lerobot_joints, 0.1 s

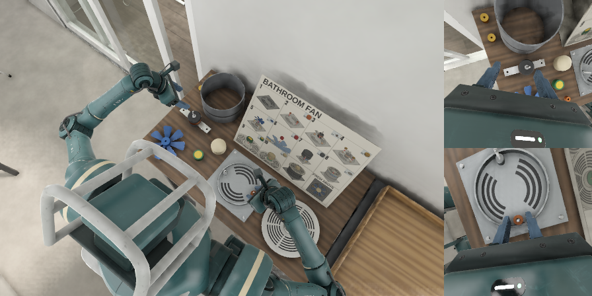R joints 20 45 -37 134 -120 86 -15, 326 -117 30, 11 43 -90, 97 -25 0, 32. L joints 38 55 -24 114 -109 88 -1, 482 268 142, 38 -30 -88, -62 -79 0, 71. Torso joints 353. Base. Camera 72 -178 1051, 31 22 -92, 51 -86 -4
{"right_j1.pos": 20.0, "right_j2.pos": 45.5, "right_j3.pos": -37.4, "right_j4.pos": 133.6, "right_j5.pos": -120.3, "right_j6.pos": 85.7, "right_j7.pos": -15.4, "right_grip.pos": 29, "left_j1.pos": 38.1, "left_j2.pos": 55.4, "left_j3.pos": -24.2, "left_j4.pos": 113.6, "left_j5.pos": -108.8, "left_j6.pos": 88.1, "left_j7.pos": -0.6, "left_grip.pos": 65, "t1.pos": 352.8, "forward.pos": 0.0, "left.pos": 0.0, "turn_left.pos": 0.0}

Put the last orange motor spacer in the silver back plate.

{"right_j1.pos": 21.5, "right_j2.pos": 45.4, "right_j3.pos": -36.7, "right_j4.pos": 134.6, "right_j5.pos": -118.8, "right_j6.pos": 87.3, "right_j7.pos": -14.2, "right_grip.pos": 29, "left_j1.pos": 38.1, "left_j2.pos": 55.4, "left_j3.pos": -24.2, "left_j4.pos": 113.6, "left_j5.pos": -108.8, "left_j6.pos": 88.0, "left_j7.pos": -0.6, "left_grip.pos": 65, "t1.pos": 352.9, "forward.pos": -0.1, "left.pos": 0.1, "turn_left.pos": 0.0}
